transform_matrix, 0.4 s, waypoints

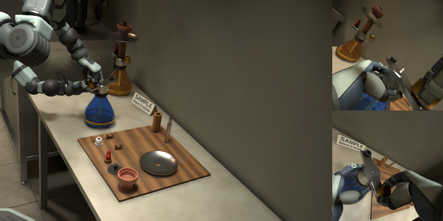R 408 -228 203, 0 1 -100, 28 -96 -1, 23, tips 11 20 104, 20 55 105, 5 55 105, -8 36 46. L 468 -235 156, -1 -100 0, -100 1 -1, 50, tips 14 -6 104, 18 -69 105, 5 -69 105, -9 -67 102. Base. Camera -751 -937 834, 84 28 -46, 39 -91 15
right matrix: 0.961 0.276 0.005 0.408 0.276 -0.961 0.007 -0.228 0.006 -0.006 -1.000 0.203; gripper: 0.023; thumb: 0.011 0.020 0.104; index: 0.020 0.055 0.105; middle: 0.005 0.055 0.105; ring: -0.008 0.036 0.046
left matrix: -0.012 -1.000 -0.012 0.468 0.004 0.011 -1.000 -0.235 1.000 -0.012 0.004 0.156; gripper: 0.050; thumb: 0.014 -0.006 0.104; index: 0.018 -0.069 0.105; middle: 0.005 -0.069 0.105; ring: -0.009 -0.067 0.102
base: 0.000 0.000 0.000

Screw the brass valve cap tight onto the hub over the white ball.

right matrix: 0.834 -0.552 0.005 0.408 -0.552 -0.834 -0.001 -0.228 0.005 -0.001 -1.000 0.203; gripper: 0.009; thumb: 0.017 0.043 0.097; index: 0.018 0.044 0.101; middle: 0.005 0.047 0.102
left matrix: -0.002 -1.000 -0.002 0.468 -0.010 0.002 -1.000 -0.234 1.000 -0.002 -0.010 0.150; gripper: 0.036; thumb: 0.015 -0.043 0.096; index: 0.016 -0.050 0.102; middle: 0.004 -0.058 0.103; ring: -0.009 -0.061 0.102
base: 0.000 0.000 0.001
